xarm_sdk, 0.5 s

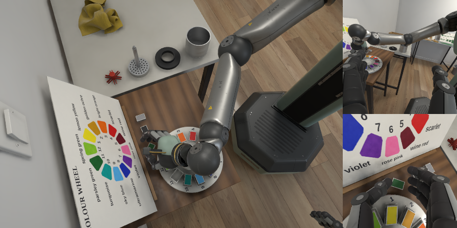R 719 -347 53, 22 -64 -73, -72 -61 33, 30, tips 0 -25 145, 23 23 147, 0 23 147, -23 23 147. L 516 88 226, -24 -97 -7, -97 23 10, 126, tips 0 76 145, 23 -74 147, 0 -74 147, -23 -74 147. Camera 788 -184 748, -27 -26 -93, -69 72 0
right.set_servo_cartesian([718.7, -347.4, 52.6, 155.9, -36.5, -34.5])
right.set_gripper_position(203)
right.move_thumb(0.0, -24.5, 144.7)
right.move_index(23.0, 23.4, 146.5)
right.move_middle(0.0, 23.4, 146.5)
right.move_ring(-23.0, 23.4, 147.2)
left.set_servo_cartesian([515.6, 87.6, 226.4, 124.7, -83.0, -48.2])
left.set_gripper_position(850)
left.move_thumb(0.0, 75.8, 144.9)
left.move_index(23.0, -74.1, 146.5)
left.move_middle(0.0, -74.1, 146.5)
left.move_ring(-23.0, -74.1, 146.5)

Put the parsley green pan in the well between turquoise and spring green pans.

right.set_servo_cartesian([719.8, -348.2, 26.1, 155.8, -36.4, -35.0])
right.set_gripper_position(146)
right.move_thumb(0.0, -20.5, 144.7)
right.move_index(23.0, 18.4, 146.5)
right.move_middle(0.0, 18.4, 146.5)
right.move_ring(-23.0, 17.4, 146.1)
left.set_servo_cartesian([515.6, 87.6, 226.2, 125.3, -83.1, -48.8])
